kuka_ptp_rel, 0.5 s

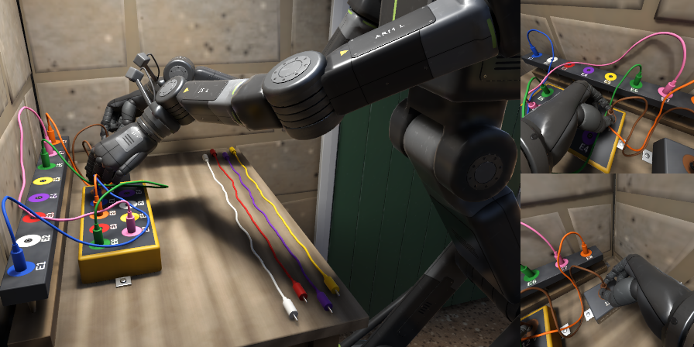R joints 23 12 6 84 12 -57 48, 614 -310 97, 42 44 -79, 73 -68 1, 1, tips 15 36 124, 16 59 125, 7 45 63, -10 42 56, -22 42 51. L joints 61 -15 -83 43 9 -66 135, 617 -137 85, 44 -41 -80, -68 -73 0, 1, tips 15 -36 125, 16 -59 126, 6 -45 63, -10 -43 56, -22 -42 51. Torso joints 369. Base. Camera 465 724 460, -18 -90 -41, -98 19 2

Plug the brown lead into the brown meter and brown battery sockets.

R: PTP_REL {A1 -0.44, A2 -0.11, A3 -0.15, A4 -1.87, A5 -0.21, A6 2.35, A7 -0.42}
R: GRIP(0.5)
R: SET_thumb({thumb_x 3.0, thumb_y 13.1, thumb_z -10.0})
R: SET_index({index_x 3.5, index_y -13.6, index_z -10.9})
R: SET_little({little_x -0.5, little_y 0.1, little_z -1.1})
L: PTP_REL {A1 0.58, A2 -0.87, A3 -3.52, A4 -3.20, A5 3.28, A6 2.90, A7 1.75}
L: GRIP(0.0)
L: SET_thumb({thumb_x 2.9, thumb_y -13.6, thumb_z -11.2})
L: SET_index({index_x 3.0, index_y 12.1, index_z -11.0})
L: SET_middle({middle_x 0.1, middle_y 0.2, middle_z -0.9})
L: SET_ring({ring_x 0.1, ring_y 0.1, ring_z -1.1})
SET_torso({t1 0.8})
